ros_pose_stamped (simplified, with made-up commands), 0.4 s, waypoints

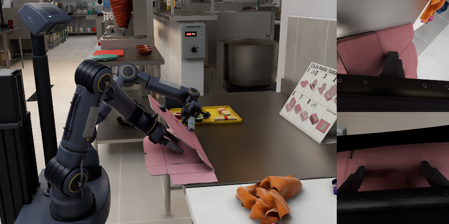R 457 22 818, 78 1 -63, 1 -100 0, 109. L 527 119 853, -14 -92 -37, 40 -39 83, 0. Base. Camera 293 -1349 1366, 9 95 -28, 99 -10 -2
right_pose: {position: {x: 0.4571, y: 0.0224, z: 0.8183}, orientation: {x: -0.902, y: -0.004, z: -0.431, w: 0.002}}
right_gripper: {position: 0.1087}
left_pose: {position: {x: 0.5272, y: 0.1185, z: 0.8533}, orientation: {x: 0.817, y: 0.133, z: -0.172, w: 0.534}}
left_gripper: {position: 0.0000}
base: {forward: 0.0000, left: 0.0000, turn_left: 0.000}

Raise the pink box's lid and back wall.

right_pose: {position: {x: 0.4506, y: 0.0210, z: 0.8108}, orientation: {x: -0.907, y: -0.004, z: -0.422, w: 0.001}}
left_pose: {position: {x: 0.5224, y: 0.1181, z: 0.8482}, orientation: {x: 0.832, y: 0.118, z: -0.150, w: 0.521}}
left_gripper: {position: 0.0003}
base: {forward: 0.0000, left: -0.0002, turn_left: 0.000}
